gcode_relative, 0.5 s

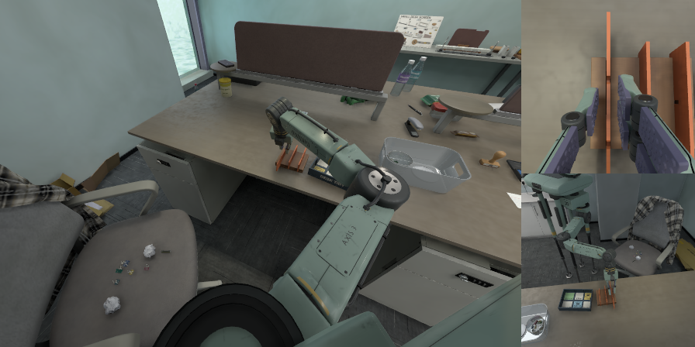R 806 -363 822, 32 -32 -89, -70 -71 0, 18. Base. Camera 232 -29 1330, 65 -25 -72, -36 -93 0

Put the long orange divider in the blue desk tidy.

G91 G1 X-0.4 Y0.0 Z-18.1
